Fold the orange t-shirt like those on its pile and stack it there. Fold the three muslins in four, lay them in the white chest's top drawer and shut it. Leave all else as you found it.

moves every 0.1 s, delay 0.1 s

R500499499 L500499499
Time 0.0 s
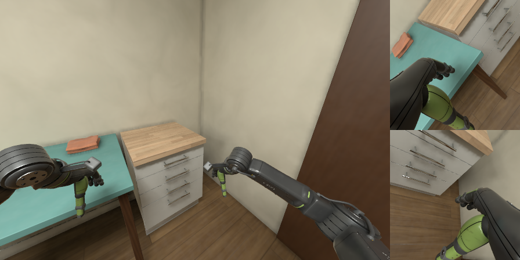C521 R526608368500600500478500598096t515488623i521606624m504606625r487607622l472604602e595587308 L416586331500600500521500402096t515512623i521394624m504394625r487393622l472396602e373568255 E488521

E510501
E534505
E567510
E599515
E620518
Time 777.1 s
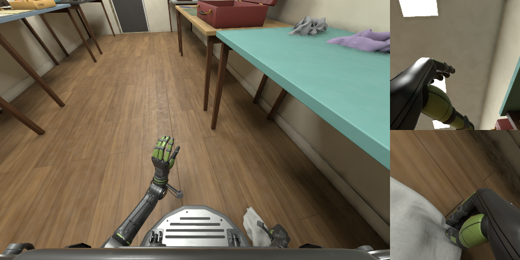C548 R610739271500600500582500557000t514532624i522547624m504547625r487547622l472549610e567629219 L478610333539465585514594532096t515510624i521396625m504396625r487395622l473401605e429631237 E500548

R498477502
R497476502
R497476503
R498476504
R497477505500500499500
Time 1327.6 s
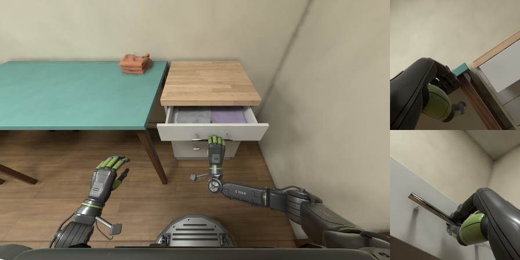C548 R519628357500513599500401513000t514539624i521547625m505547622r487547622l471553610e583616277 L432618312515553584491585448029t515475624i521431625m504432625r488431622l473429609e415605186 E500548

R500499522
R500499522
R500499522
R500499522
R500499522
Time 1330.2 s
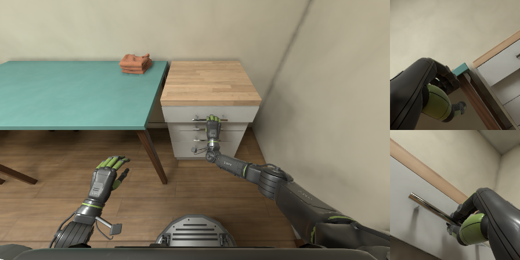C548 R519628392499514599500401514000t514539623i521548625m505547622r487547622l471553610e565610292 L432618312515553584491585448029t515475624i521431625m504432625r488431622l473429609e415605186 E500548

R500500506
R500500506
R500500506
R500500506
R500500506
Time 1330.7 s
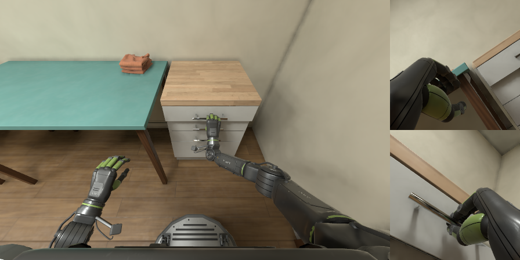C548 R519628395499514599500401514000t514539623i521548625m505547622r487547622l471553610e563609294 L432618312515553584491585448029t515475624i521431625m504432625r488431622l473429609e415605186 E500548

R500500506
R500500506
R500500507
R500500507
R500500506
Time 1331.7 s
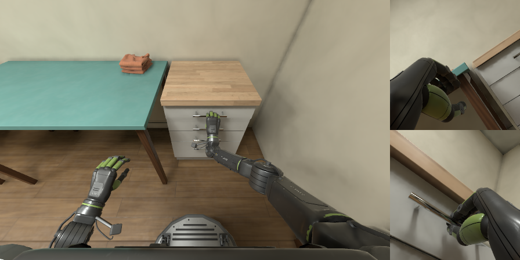C548 R519628400499514599500401514000t514539623i521548625m505547622r487547622l471553610e558608296 L432618312515553584491585448029t515475624i521431625m504432625r488431622l473429609e415605186 E500548

R500500505
R500500505
R500500505
R500500506t505530485i498483491
R500500505
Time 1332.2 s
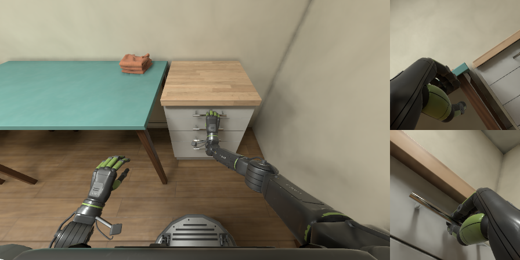C548 R519628402499514599500401514000t514541623i521548625m505548622r487547622l472552610e554607297 L432618312515553584491585448029t515475624i521431625m504432625r488431622l473429609e415605186 E500548

R501499504t506528486i498483491l501496499
R501499503
hold
Rl501497499
Rt506525488i498485493
Rt503512496i499493497m500499500l500499500
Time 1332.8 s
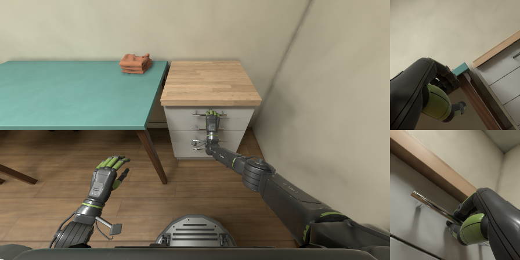C548 R519628403499514599500401514000t514542623i521547625m505549622r487547622l471550610e552606297 L432618312515553584491585448029t515475624i521431625m504432625r488431622l473429609e415605186 E500548

Rt500499500i500501500m500501500l500501500
Rt500497500i500502500m500503500r500503500l500503500
Rt500496500i500504500m500505500r500505500l502502499
Rt500487500i501516500m500514502r499521501l500516500
Rt501482501i501519501m500517502r499525501l499519500
Rt501486501i500514500r500519500l500519500
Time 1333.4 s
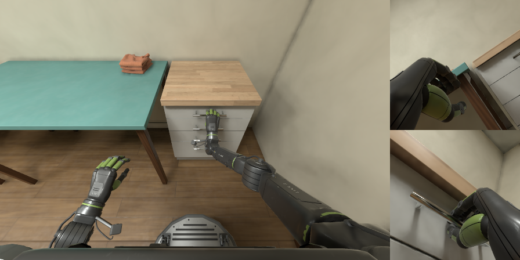C548 R519627403499514599501401514010t513533623i521557625m505558624r487559622l472559610e552606298 L432618312515553584491585448029t515475624i521431625m504432625r488431622l473429609e415605186 E500548

Ri499511500m499511501
Rr501502499l501506499
hold
Rt501499500i500503500
Rm500501500
hold
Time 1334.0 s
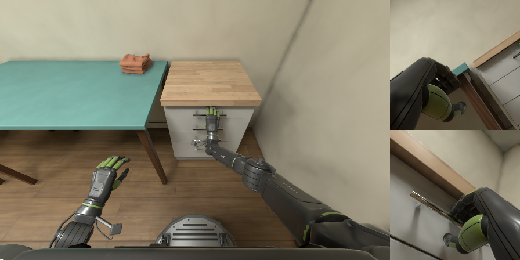C548 R519628403499514599501401514035t515521624i521572625m504572625r487573622l473576609e552606298 L432618312515553584491585448029t515475624i521431625m504432625r488431622l473429609e415605186 E500548

Ri500502501
hold
hold
hold
hold
R501499500
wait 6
R501499499
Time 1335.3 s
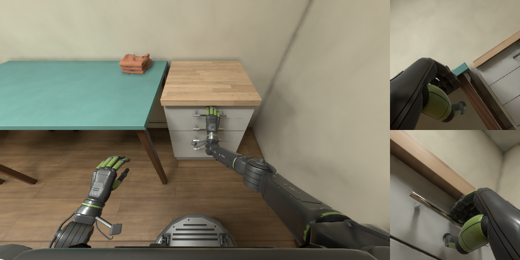C548 R519628403499514599501401514037t515521624i521573626m504573625r487573622l472576609e552606297 L432618312515553584491585448029t515475624i521431625m504432625r488431622l473429609e415605186 E500548

R501499497i501501500
R501500495500501500500i500499499
R501500495
R500500495i500499500
R501500494
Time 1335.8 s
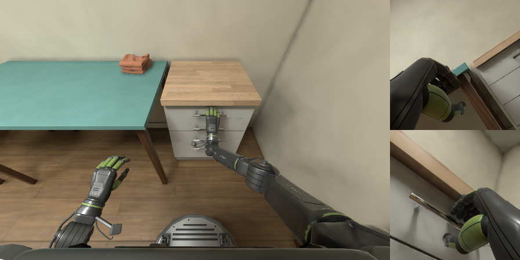C548 R519627401500514599501401514037t515521624i521573625m504573625r487573622l472576609e555607297 L432618312515553584491585448029t515475624i521431625m504432625r488431622l473429609e415605186 E500548

R501500494
R501499495
R501499495
R501500494
R500500494
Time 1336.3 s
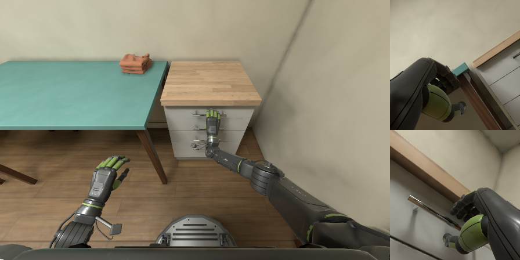C548 R519627399500514599501401514037t515521624i521573626m504573625r487573622l472576609e559608295 L432618312515553584491585448029t515475624i521431625m504432625r488431622l473429609e415605186 E500548

R500499495
R501499495
R501500494
R501500494
R501499495
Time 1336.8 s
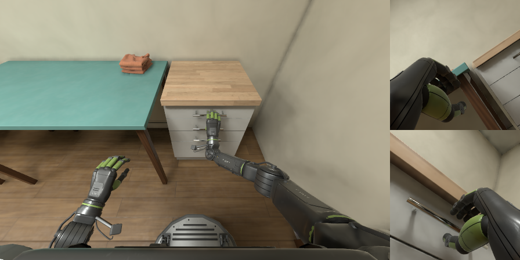C548 R519627395500514599501401514037t515521624i521573626m504573625r487573622l472576609e563610294 L432618312515553584491585448029t515475624i521431625m504432625r488431622l473429609e415605186 E500548

R501500495500500499500
R500500495
R500500495
R500499495
hold
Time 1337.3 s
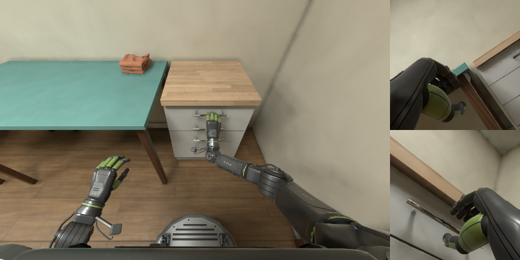C548 R519628392500514599500401514037t515521624i521573626m504573625r487573622l472576609e565610292 L432618312515553584491585448029t515475624i521431625m504432625r488431622l473429609e415605186 E500548

hold
R501500500
hold
Rt500496500i500504500m500504500r500504500l500504500 Lt500504500i500496500m500496500r500496500l500496500
R501499497t500484500i500516500m500516500r500514500l500515500 Lt500516500i500484500m500484500r500488500l500484500
R501499493t500473500i500527500m500523501r500525500l500523496 Lt500527500i500473500m500472500r500478501l499475497
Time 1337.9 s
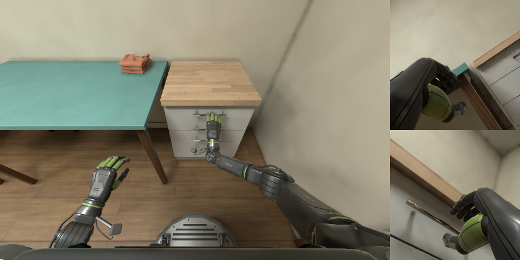C548 R519627391500514599500401514040t515519624i521575626m504575625r487575622l472578609e566611292 L432618312515553584491585448032t515477624i521429626m504430625r488429622l473427609e415605186 E500548

R502499488t500472499i500525499m500527500r500524501l500522493 Lt500529500i500470500m500472502r500473501l499475494
R503499484t500480499m500520500r500518500l500511495 Lm500477500r500478500l500484494
R503498483499500501500i500507498r500509499l500507497 Lt500513498m500487499r500487499l500491495
R503497483i500505499r500506499l499506497 Li500495499r500491499
R503497482499500500500
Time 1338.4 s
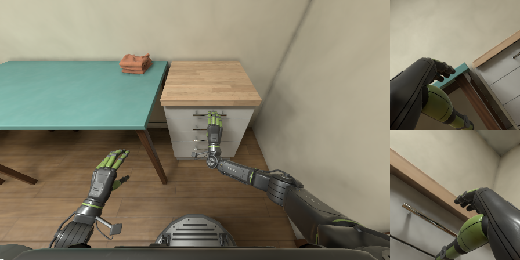C548 R520627383500515599500401515096t515488623i521603624m504606626r487604622l473601604e572612288 L432618312515553584491585448096t515510624i521397625m504395625r487398622l472399604e415605186 E500548

R503498483498500500500
R503498483
R503497483499500500500e514499494
R503497483498500500500
R503496484
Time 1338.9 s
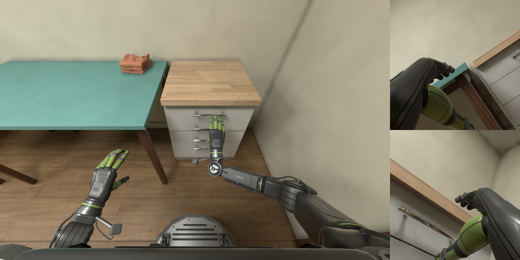C548 R522625373500518598500402518096t515488623i522606624m504606626r487607622l472605602e580613283 L432618312515553584491585448096t515512623i521394624m504394625r487393622l472399604e415605186 E500548

R503497483498499500500
R504497483498499500500
R504496484498499500500
R504495484498500500500
R504496484497499500500
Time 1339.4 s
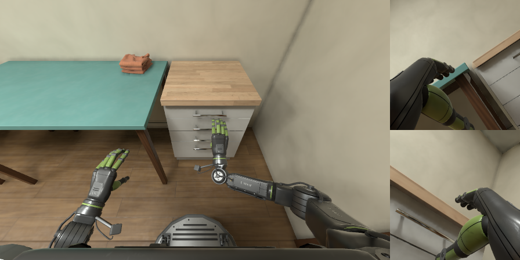C548 R523624363499522598500402522096t515488623i522606624m504606626r487607622l472605602e588613278 L432618312515553584491585448096t515512623i521394624m504394625r487393622l472399604e415605186 E500548

R504496484
R505495484498499500500
R505495484497499500500
R504494484496498500500
R505494484496498500500
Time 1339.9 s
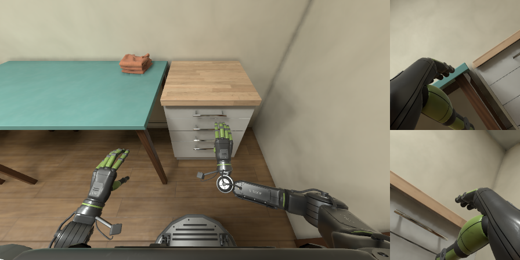C548 R526621354497527596499404527096t515488623i522606624m504606626r487607622l472605602e595612273 L432618312515553584491585448096t515512623i521394624m504394625r487393622l472399604e414605186 E500548

R506494484497498500500e514492494
R506494485497498500500
R505493486496498500500
R505494485496498500500
R505495488497498500500
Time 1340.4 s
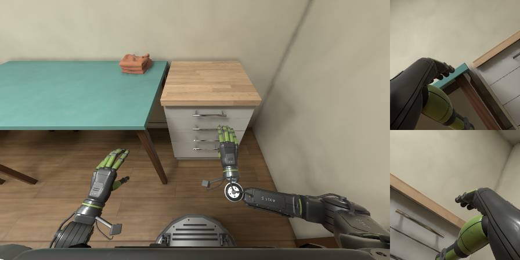C548 R528618345493534594498406534096t515488623i522606624m504606626r487607622l472605602e602609269 L432618312515553584491585448096t515512623i521394624m504394625r487393622l472399604e415605186 E500548

R503496492497498500500
R502498496
hold
hold
hold
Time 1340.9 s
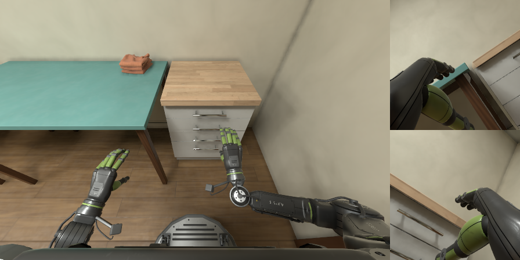C548 R529617341492537592497407537096t515488623i522606624m504606626r487607622l472605602e606606266 L432618313515553584491585448096t515512623i521394624m504394625r487393622l472399604e414605186 E500548

hold
hold
hold
hold
hold
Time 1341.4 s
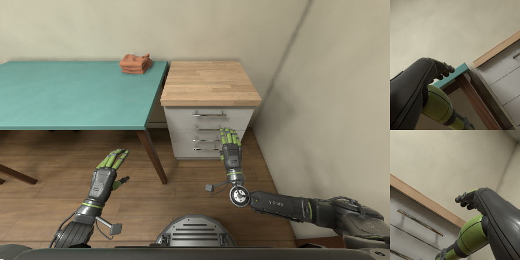C548 R529617341492537592497407537096t515488623i522606624m504606626r487607622l472605602e606606266 L432618313515553584491585448096t515512623i521394624m504394625r487393622l472399604e414605186 E500548

hold
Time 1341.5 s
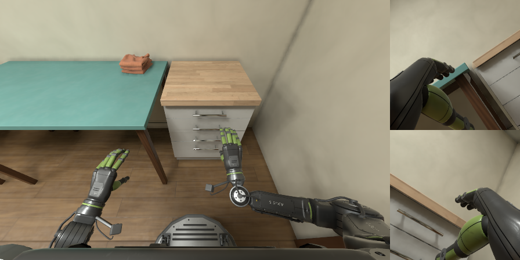C548 R529617341492537592497407537096t515488623i522606624m504606626r487607622l472605602e606606266 L432618313515553584491585448096t515512623i521394624m504394625r487393622l472399604e414605186 E500548

hold
hold
hold
hold
hold
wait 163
done
